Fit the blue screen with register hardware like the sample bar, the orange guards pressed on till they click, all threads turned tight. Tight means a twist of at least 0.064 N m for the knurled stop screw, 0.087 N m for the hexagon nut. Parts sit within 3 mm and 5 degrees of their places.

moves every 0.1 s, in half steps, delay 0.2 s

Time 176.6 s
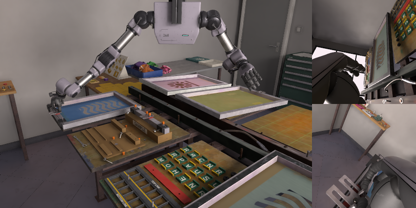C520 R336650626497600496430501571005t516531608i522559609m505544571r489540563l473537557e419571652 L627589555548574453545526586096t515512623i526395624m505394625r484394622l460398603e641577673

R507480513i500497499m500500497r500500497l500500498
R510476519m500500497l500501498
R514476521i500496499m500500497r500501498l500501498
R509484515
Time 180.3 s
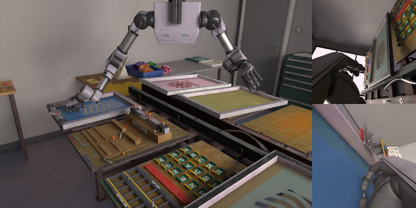C520 R356658642486586548401489490004t515532608i522558609m505545564r488542558l472539552e430580680 L627589555548574453545526586096t515512623i526395624m505394625r484394622l460398603e641577673

hold
Rt500499500i500502500
Rt500498500i500502500
Rt500495500i500506500
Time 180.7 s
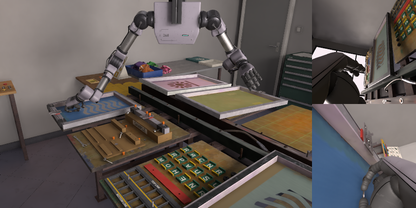C520 R356658642486586548401489490006t515531608i522559609m505545564r488542558l472539552e430580680 L627589555548574453545526586096t515512623i526395624m505394625r484394622l460398603e641577673

Ri501506500m500499505r500499504l500499503
Rt501497500m500500506r500499505l500499505
Rm500500506r500498506l500498505
Rm500500505r500499505l500499504
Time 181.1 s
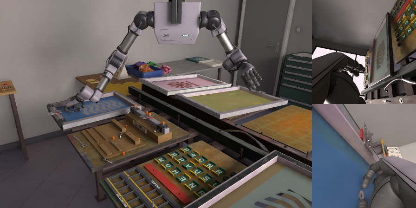C520 R356658642486586548401489490012t515527608i522564609m505544565r488542558l473539553e430580680 L627589555548574453545526586096t515512623i526395624m505394625r484394622l460398603e641577673

Rm500499504
Rl500500502
Rm500500502
hold
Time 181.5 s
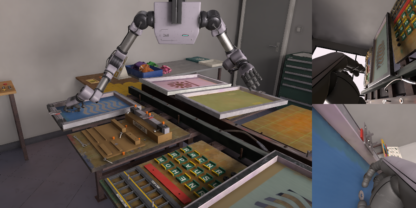C520 R356658642486586548401489490013t516526608i523566609m505544573r489540565l473537558e430580680 L627589555548574453545526586096t515512623i526395624m505394625r484394622l460398603e641577673

hold
R500492500498500500500
R500480500496500500500
R498474502486498495500
R498476504471494489500
R497480506457492486500
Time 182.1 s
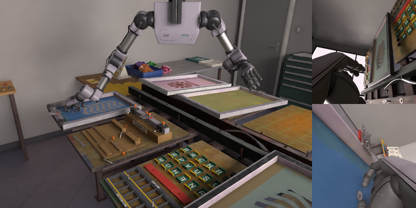C520 R356657642486587547401489491013t516526608i523566609m505544574r489540566l473537559e429579682 L627589555548574453545526586096t515512623i526395624m505394625r484394622l460398603e641577673

R498482504453492484500
R500484502453492484500
R500484502455492484500
R502488504467494487500
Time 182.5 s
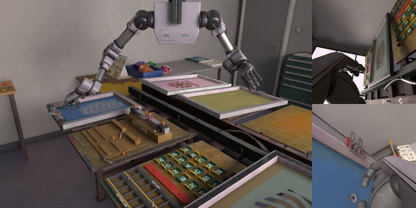C520 R355653642492597523401495488013t516526608i523566609m505544574r489540566l473537559e419566696 L627589555548574453545526586096t515512623i526395624m505394625r484394622l460398603e641577673

R500494500485498493500
hold
hold
hold
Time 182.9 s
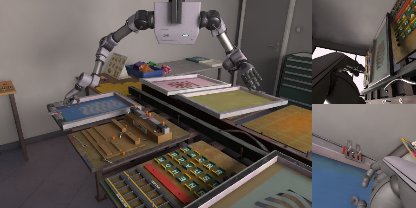C520 R356650641500600501401500484013t516526608i523566609m505544574r489540566l473537559e412552703 L627589555548574453545526586096t515512623i526395624m505394625r484394622l460398603e641577673

hold
R498508504500510500500
R497516506500520500500
R499522506500520500500
R500524502
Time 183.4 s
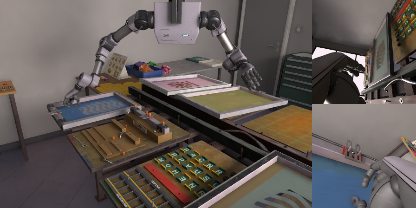C520 R355651642500600501401500487013t516526608i523566609m505544574r489540566l473537559e412553702 L627589555548574453545526586096t515512623i526395624m505394625r484394622l460398603e641577673

R498524502500504500500
R500524500
R500522500
R500522500
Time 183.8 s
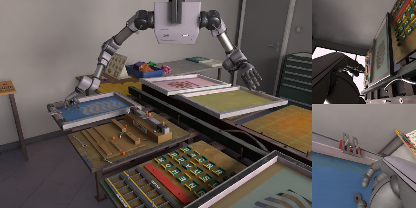C520 R355656642501600500400501496013t516526608i523566609m505544574r489540566l473537559e417560700 L627589555548574453545526586096t515512623i526395624m505394625r484394622l460398603e640577673

hold
R500504500
hold
hold
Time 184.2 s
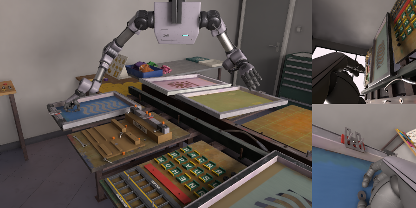C520 R355660642501600500400501496013t516526608i523566609m505544574r489540566l473537559e419565699 L627589555548574453545526586096t515512623i526395624m505394625r484394622l460398603e640577673

Rt500503501i500497501
Rt500505501i500496501
Ri500496500
Rt500503500i500495500
Rt500502500i500495500
Ri500495500
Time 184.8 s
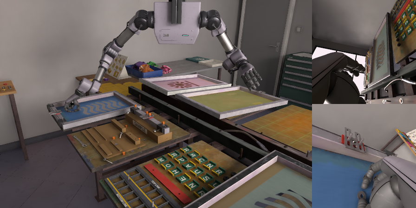C520 R355660642500600500400500496007t516530609i522562610m505544574r489540566l473537559e419565699 L627589555548574453545526586096t515512623i526395624m505394625r484394622l460398603e641577673

Rt500502500i500495500
Rt500500499i500499499m500500499
Rt501503498i500497498m500500497r500500497l500500498
hold
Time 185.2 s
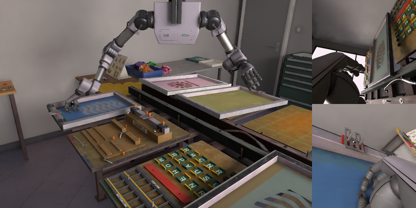C520 R355659642500600500400500496005t516531609i522558610m505544574r489540566l473537559e419565699 L627589555548574453545526586096t515512623i526395624m505394625r484394622l460398603e641577673

R502498500t501505498i500495498m500500497r500500497l500500497
R502490500m500500497r500500497
R500484500
R498478500t501505499m500500497r500500497l500500498
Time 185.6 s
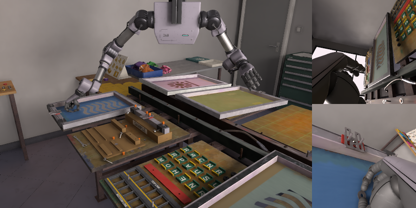C520 R355660642500600500400500496005t516531608i522558609m505544571r489540563l473537557e419565699 L627589555548574453545526586096t515512623i526395624m505394625r484394622l460398603e641577673

R500474500
R500470500m500500497r500501498l500500498
R500476500
R500486500t501505498m500500497r500501499l500501498
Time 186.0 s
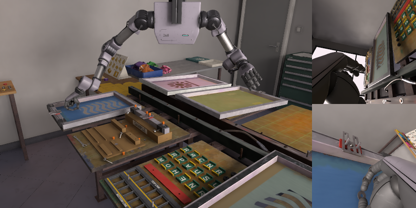C520 R355655642500600500400500496005t515531609i522558610m505544568r489540560l473537555e416560701 L627589555548574453545526586096t515512623i526395624m505394625r484394622l460398603e641577673

hold
Rr500501499
hold
R491494493500504500500m500501500r500501499l500501499
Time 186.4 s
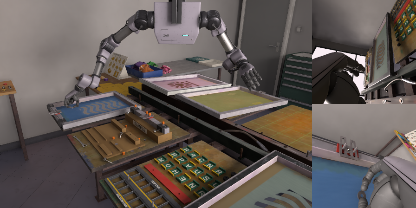C520 R355652642500600500400500496005t515531609i522558610m505544565r488541558l473538553e413556702 L627589555548574453545526586096t515512623i526395624m505394625r484394622l460398603e641577673

R476484482500512500500
R455470464500520498500
R436458450500530498500
R425452443500534498500
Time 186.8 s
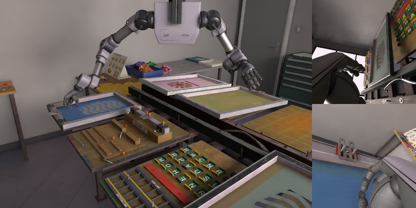C520 R353651641500600500400500500005t515531609i522558610m505545564r488542557l472539552e413556700 L627589555548574453545526586096t515512623i526395624m505394625r484394622l460398603e641577673

R425452443502534498500
R436464450502528498500
R459486466500520500500
R483506484500510500500
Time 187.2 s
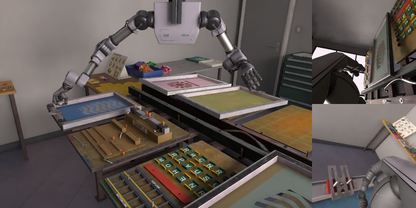C520 R339642630503600500402502522005t515531609i522557610m505545564r488542557l472539552e410559685 L627589555548574453545526586096t515512623i526395624m505394625r484394622l460398603e640577673

R494508495
hold
hold
hold
